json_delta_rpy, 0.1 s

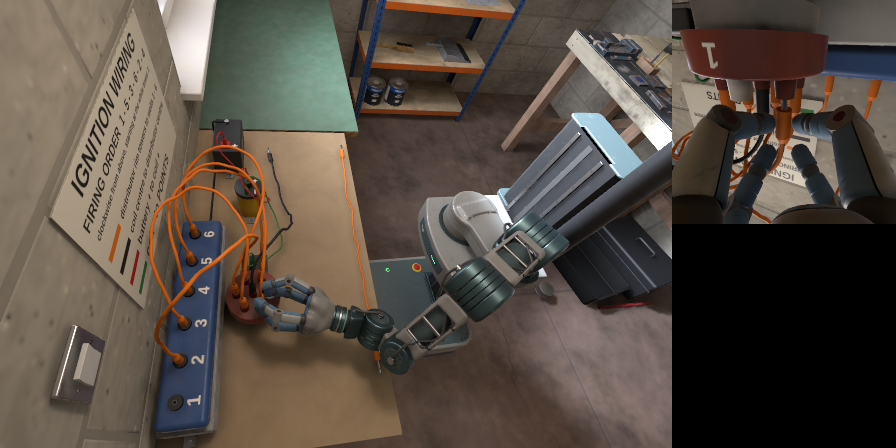R 656 195 974, 93 -36 5, 23 69 69, 32, tips 0 -25 158, 25 0 157, 0 25 157, -26 0 157. Base. Camera 638 479 1715, -20 -53 -83, -98 15 14

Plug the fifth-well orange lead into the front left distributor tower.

{"arm": {"position": {"x": 0.0, "y": -0.3, "z": 0.7}, "rotation": {"roll": 0.6, "pitch": 1.5, "yaw": 0.0}, "grip": 0.19, "thumb": {"thumb_x": 0.0, "thumb_y": 1.2, "thumb_z": 0.2}}}
